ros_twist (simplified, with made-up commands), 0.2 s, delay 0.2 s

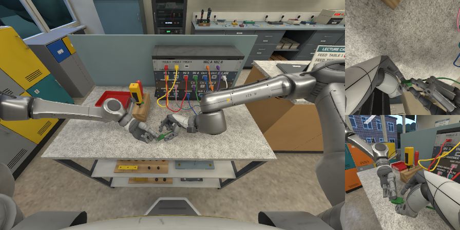R 421 41 962, -22 57 -79, 86 50 12, 19, tips 15 26 134, 17 75 135, 7 47 80, -11 44 72. L 413 71 946, -42 -90 -7, -8 -4 100, 0, tips 17 -41 134, 18 -62 135, 7 -48 68, -11 -47 61. Base. Head 0 48. Camera 134 1 1412, 67 0 -74, 0 -100 0

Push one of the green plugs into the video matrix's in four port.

right_twist: {linear: {x: -0.002, y: 0.006, z: -0.010}, angular: {x: 0.00, y: 0.00, z: 0.00}}
right_gripper: {position: 0.019}
right_thumb: {thumb_x: 0.000, thumb_y: 0.000, thumb_z: 0.000}
right_index: {index_x: 0.000, index_y: 0.000, index_z: 0.000}
right_middle: {middle_x: 0.000, middle_y: 0.000, middle_z: 0.000}
right_ring: {ring_x: 0.000, ring_y: 0.000, ring_z: 0.000}
left_twist: {linear: {x: 0.000, y: 0.000, z: 0.000}, angular: {x: 0.00, y: 0.00, z: 0.00}}
left_gripper: {position: 0.000}
left_thumb: {thumb_x: 0.000, thumb_y: 0.000, thumb_z: 0.000}
left_index: {index_x: 0.000, index_y: 0.000, index_z: 0.000}
left_middle: {middle_x: 0.000, middle_y: 0.000, middle_z: 0.000}
left_ring: {ring_x: 0.000, ring_y: 0.000, ring_z: 0.000}
cmd_vel: {linear: {x: 0.000, y: 0.000}, angular: {z: 0.00}}
head: {pan: 0.00, tilt: 0.00}
